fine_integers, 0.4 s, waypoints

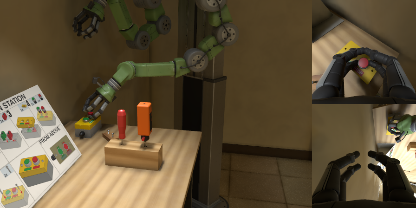R 477 -195 407, 64 -5 -77, -29 91 -29, 18, tips 18 -17 147, 18 17 146, -18 17 147, -18 -17 147. L 548 -74 83, 71 -25 -66, -33 -94 0, 0, tips 19 5 141, 18 -4 142, -18 -20 144, -18 18 144. Base. Camera 1309 1132 579, -66 -68 -31, -72 70 0
47684,-19462,40652,-4985,24117,-2418,1803,1843,-1704,14677,1842,1699,14639,-1842,1699,14671,-1842,-1654,14678,54762,-7403,8313,27039,-4566,12165,0,1857,532,14098,1842,-358,14165,-1842,-1967,14412,-1842,1829,14437,0,0,0

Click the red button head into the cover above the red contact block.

48118,-19558,40489,-4984,24154,-2381,1838,1843,-1692,14700,1842,1734,14650,-1842,1736,14702,-1842,-1688,14689,54709,-7236,7959,27061,-4582,12130,0,1862,-719,13350,1842,1709,12870,-1842,1461,12912,-1842,-1469,12939,0,-5,3
